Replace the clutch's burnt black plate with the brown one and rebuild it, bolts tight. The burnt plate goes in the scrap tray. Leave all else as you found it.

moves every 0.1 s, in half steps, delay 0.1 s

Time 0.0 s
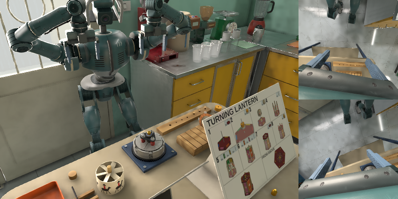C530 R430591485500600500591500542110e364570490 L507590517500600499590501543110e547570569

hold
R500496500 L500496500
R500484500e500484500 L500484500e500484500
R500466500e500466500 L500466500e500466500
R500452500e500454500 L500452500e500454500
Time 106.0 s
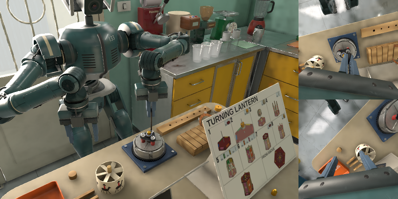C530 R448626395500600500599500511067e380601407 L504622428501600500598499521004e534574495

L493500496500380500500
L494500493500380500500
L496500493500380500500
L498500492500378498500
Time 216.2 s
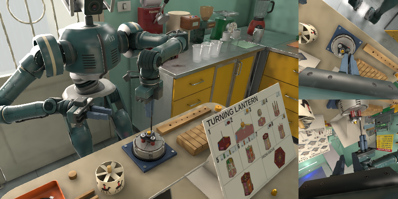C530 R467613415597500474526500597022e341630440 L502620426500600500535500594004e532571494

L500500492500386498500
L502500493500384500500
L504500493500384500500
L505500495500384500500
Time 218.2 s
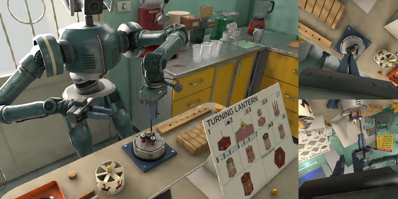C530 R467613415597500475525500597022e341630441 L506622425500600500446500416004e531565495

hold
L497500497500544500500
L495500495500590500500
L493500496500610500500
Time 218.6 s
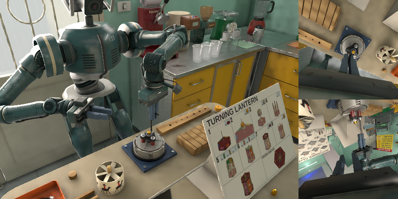C530 R467613415597500474526500597022e341630441 L506622424500600500422500437004e531566494

L493500496500610502500
L493500498500610502500
L492500500500610502500
L492500502500612500500
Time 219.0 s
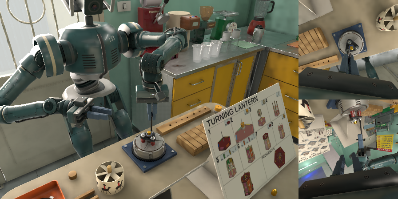C530 R467613415597500474526500597022e341630441 L504622424500600500401500512004e531569493

L492500502500612502500e500502500
L493500504500610502500
L493500506500610502500
L495500505500612502500
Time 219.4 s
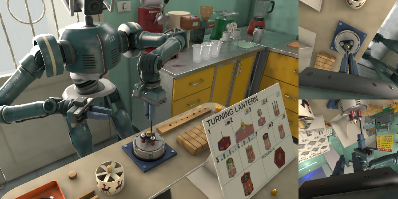C530 R467613415597500475525500597022e341630440 L503622424501600500441500581004e531570493

L498500507500612502500
L498500507500610502500
L500500508500610502500
L502500508500610502500
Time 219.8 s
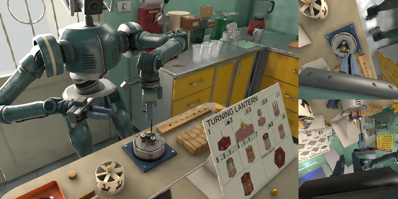C530 R467613415597500475525500597022e341630440 L502622426500600500518500598004e532572494

L502500508500612502500
L503502505500612500500
L503502505500608500500
L505500503500592502500
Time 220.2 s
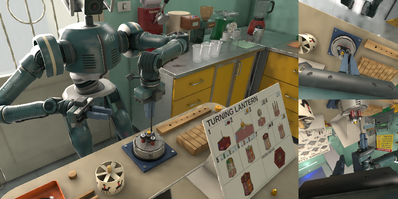C530 R467613415597500475525501597022e341630440 L503622427501600500583500555004e534574495

L504500501500576502500
L502500501500562500500
L502500501500552500500
L500500500500542500500
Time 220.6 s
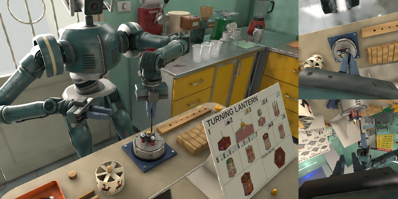C530 R467613415597500475525500597022e341630440 L504622428500600500599500511005e535575495

L500500500500532500500
L498500500500520500500
hold
hold
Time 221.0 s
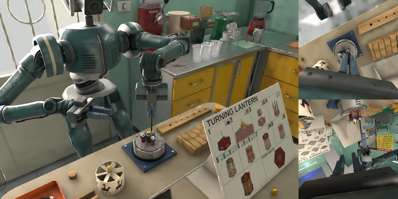C530 R467613415597500475525500597022e341630440 L505622428501600500600499497005e535575495

L498500499
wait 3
L498500499500486502500
L496500499500470500500
L496500499500462500500
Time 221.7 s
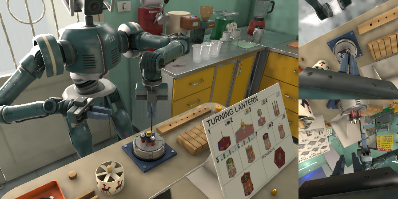C530 R467613415597500474526500597022e341630441 L505622428500600500600500504005e534575495

L498500500500464500500e500494502
L500500500500476502500
hold
L500500500500498500500
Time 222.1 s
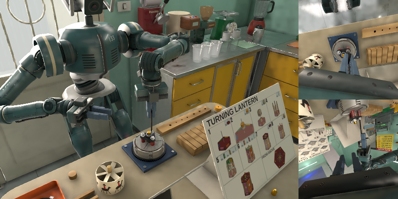C530 R467613415597500474526500597022e341630441 L504622428500600500597500525004e534574495

hold
hold
L500498500
L500496500
L500494500
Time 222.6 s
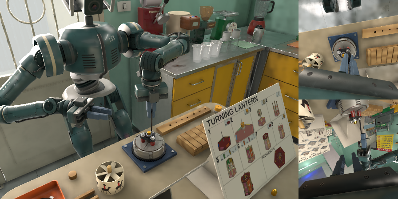C530 R467613415597500474526500597022e341630441 L504622428500600500597500525004e534574495

L500494500
L500494500
L500494500
L500494500
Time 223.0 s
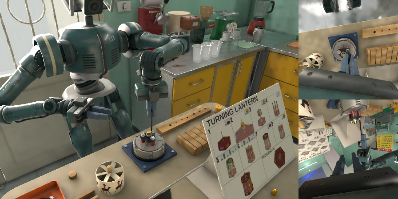C530 R467613415597500475525500597022e341630441 L504621428500600500597500525004e534573495

hold
hold
hold
L499498494500452500500
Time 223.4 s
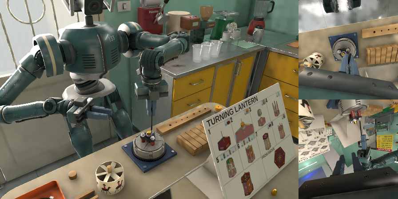C530 R467613415597500475525500597022e341630441 L504620428500600500597500525004e534573495

L498496490500406500500
L499496486500386500500
L500498484500384498500
L500498484500384498500
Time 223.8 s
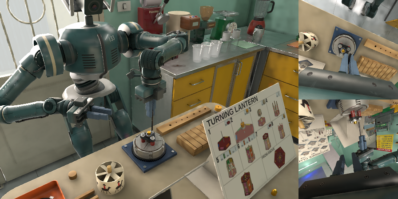C530 R467613415597500474526500597022e341630441 L504620425500600500553500585004e532572493

L500496484500384498500e486486493
L504496483498384500500e488484495
L504496483498384500500
L504498484500384500500
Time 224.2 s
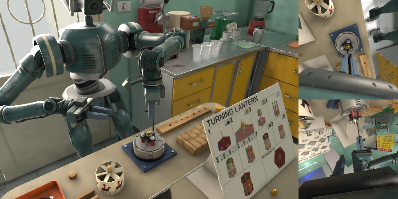C530 R467613415597500474526500597022e341630441 L504619421500600500472500596004e529569491

L506498484500384498500
L507498486500382498500
L507498486500384500500
L507498488500384500500
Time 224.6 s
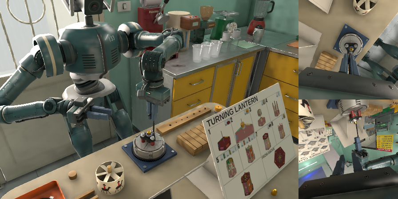C530 R467613415597500474526500597022e341630441 L506619418500600500409500541004e526568489

L508500490500384498500
L506500492500384498500
L506500492500384498500
L507500494500384498500
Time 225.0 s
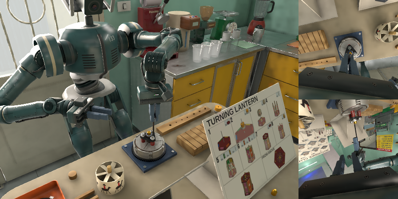C530 R467613415597500474526500597022e341630441 L507619416500600500409500459004e524567488

L503500495500384500500
L501500496498384500500
L501500498500392498500
L500500500500432498500
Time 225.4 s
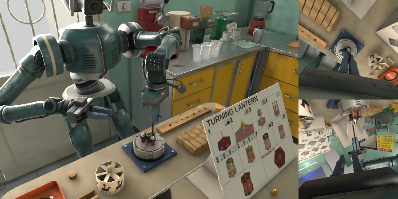C530 R467613415597500475525500597022e341630441 L508619415500600500469500405004e523566488

L500500500500474500500
hold
hold
hold
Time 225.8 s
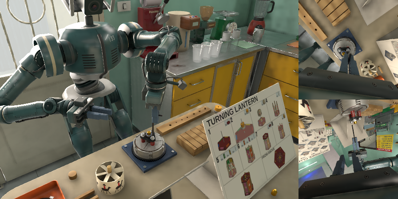C530 R467613415597500475525500597022e341630441 L508619415500600500480500402004e523566488

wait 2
L498504500
L498508500
L500510500
L502508500
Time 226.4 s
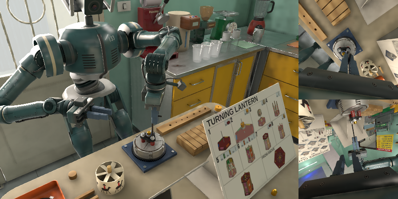C530 R467613415597500475525500597022e341630441 L507620415500600500480500402004e523566488

L500506500
L500504500
L500504500
L500506500
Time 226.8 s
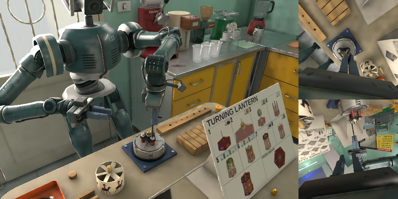C530 R467613415597500475525500597022e341630441 L507621415500600500480500402004e524567488

hold
L500502500
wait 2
L499502496500544500500
L497502495500590500500
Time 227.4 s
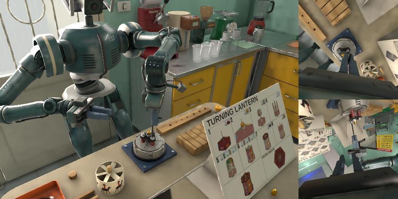C530 R467613415597500475525500597022e341630441 L507621415500600500477500403004e523567488

L496502493500612500500
L495502495500614502500
L495502495502612501500
L493502498500612500500
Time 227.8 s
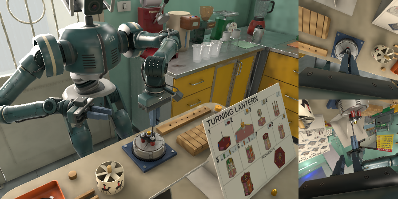C530 R467613415597500474526500597022e341630441 L507621414500600500414500449004e522569486

L492502500500612500500
L492502500500614500500
L492502502502614500500
L493500504502614501500e498498500
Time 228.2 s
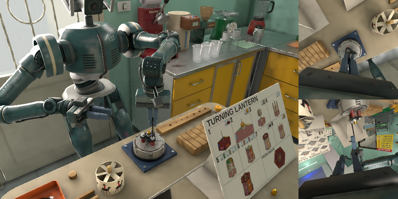C530 R467613415597500475525500597022e341630441 L505621414500600500404500528004e522571486

L495500505500614502500
L496500507500614500500
L496500507500612500500
L498500507502612500500
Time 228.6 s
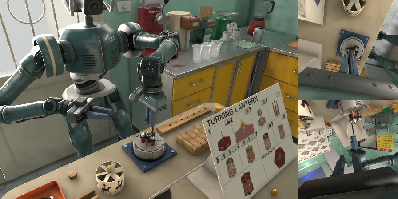C530 R467613415597500475525500597022e341630440 L504621415500600499456501590004e523571487

L500500508502612501500
L502500508500612502500
L502500508500612502500
L504500507500612500500
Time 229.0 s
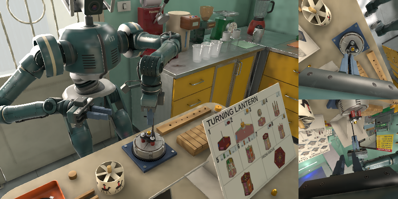C530 R467613415597500475525500597022e341630440 L504621416500600500536500593004e525572488

L505500505500612500500
L505500505500612500500
L507500502500612500500
L507500502500604500500
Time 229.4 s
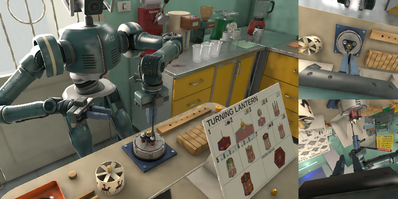C530 R467613415597500475525500597022e341630440 L505621418500600500593500538004e527574489

L504494501
L500488500500500500500
L496486499500444500500
L491492498500404498500
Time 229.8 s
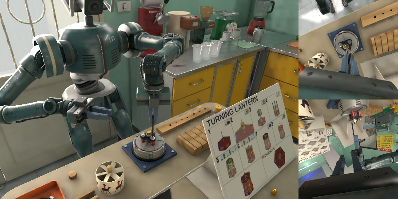C530 R467613415597500474525500597022e341630440 L505620418500600500599500512004e526573489

L493500496502384500500
L494500493500380500500
L496500493500380500500
L496500493500382498500e491490498
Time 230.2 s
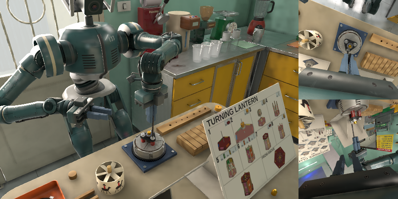C530 R467613415597500474526500597022e341630440 L504620417500600500557500582004e525572488

L498500492500382498500e491490498
L500500492500380500500e491490496
L502500493500380500500
L504500493500380498500
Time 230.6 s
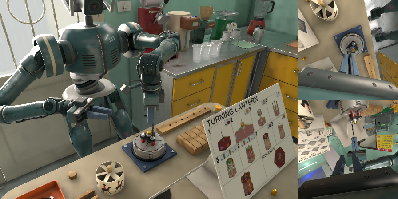C530 R467613415597500474526500597022e341630441 L504620415500600500474499597004e522570487

L504500493500380498500
L505500495498380500500
L507500496498382500500
L510500498500382498500
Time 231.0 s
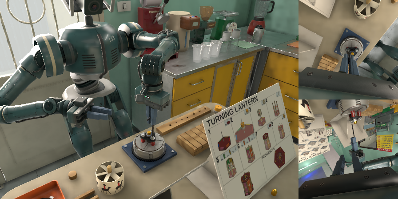C530 R467613415597500474526500597022e341630441 L505620414500600500409500542004e522569486

L508500500501380498500
L507500502500380500500
L507498504500380500500
L507500504500380498500
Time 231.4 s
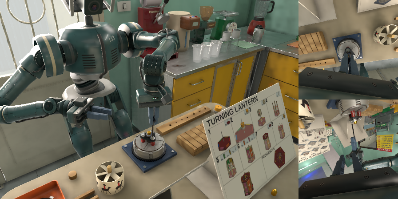C530 R467613415597500474525500597022e341630441 L506620414500600500410500457004e522568487

L505500505500380498500
L504500507500382500500
L504500509500382500500
L502500510500380500500
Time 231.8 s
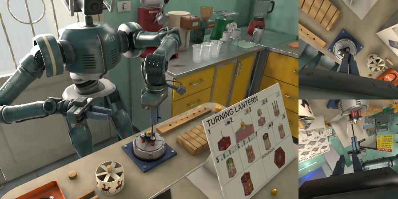C530 R467613415597500475525500597022e341630441 L507620415500600500475500403004e523566488

L498500509500380500500e502480510
L498500507500388500500
L497500505500428500500
L500502502
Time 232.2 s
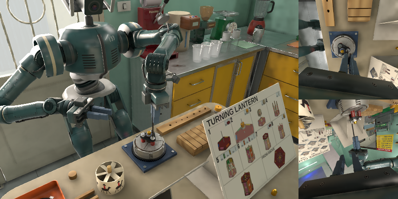C530 R467613415597500475525500597022e341630440 L507620417500600500553500415004e524563490

L500504500500496500500
L500506500
L500508500
L500508500
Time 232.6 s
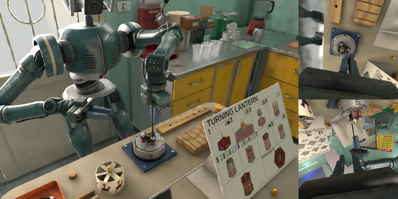C530 R467613415597500475525500597022e341630440 L507621417500600500557500418004e524563490

hold
hold
L501500496500550500500
L502500493500598500500
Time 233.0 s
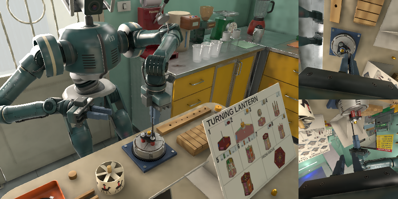C530 R467613415597500475525500597022e341630440 L507621417500600500555500416004e524564489

L502502491500620500500
L500502492500622500500
L498500492500622500500
L496500493500622500500
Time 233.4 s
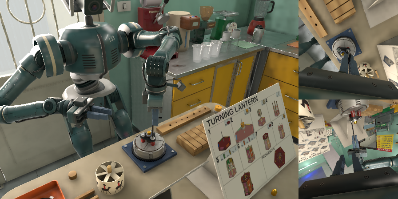C530 R467613415597500474526500597022e341630440 L507621415500600500471500404004e523567488

L494500493500622500500
L492500494500622502500
L493500496500622502500
L491500498500622502500
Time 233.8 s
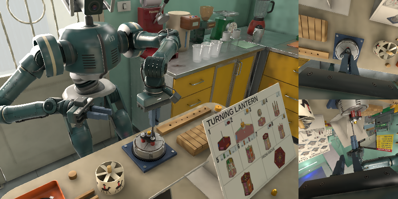C530 R467613415597500474526500597022e341630440 L506622414500600500407500462004e522569486

L492500500500622500500
L490500502500622500500
L493500504500622502500
L493500506500620502500
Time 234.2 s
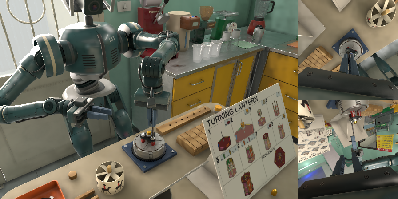C530 R467613415597500475525500597022e341630440 L504622414501600500413501548004e522571486

L495500505500620502500
L496500507500622502500
L498500509500622502500
L500500508500622500500
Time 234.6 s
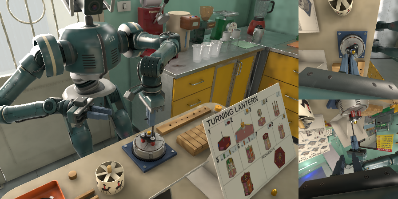C530 R467613415597500475525500597022e341630440 L504622415500600500482500598004e524572487

L502500508500622500500
L502500508502622500500
L504500507502622500500
L505500505500622502500
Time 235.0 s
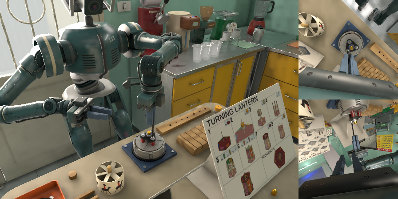C530 R467613415597500475525500597022e341630440 L504622417501600500566500576004e526573488

L507500504500622502500
L507500502500612500500
L504494501500562500500
L500488500500502500500
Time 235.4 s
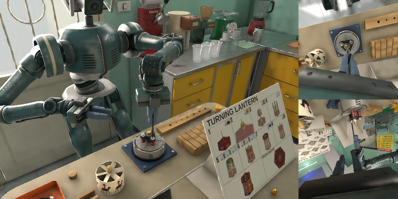C530 R467613415597500475525500597022e341630440 L505622418500600500600500504004e527574489

L496486499500444500500e493482496
L493492498500402500500
L493500496500384500500
L494502493500380500500
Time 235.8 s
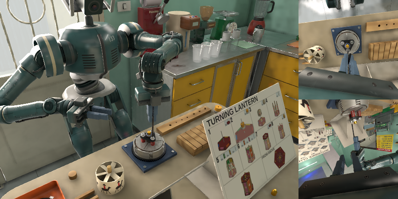C530 R466613415597500474526500597022e341630440 L504620417500600500587500549004e526572488

L494500493500380498500
L496500493500380498500
L498500492500382500500
L500498492500380500500
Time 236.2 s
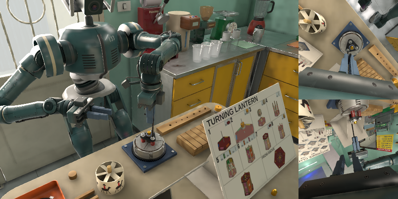C530 R467613415597500474526500597022e341630440 L503620416500600500518500598004e523571487

L502498493500380500500
L504500493500380498500
L505502495500380498500
L505500495500382498500
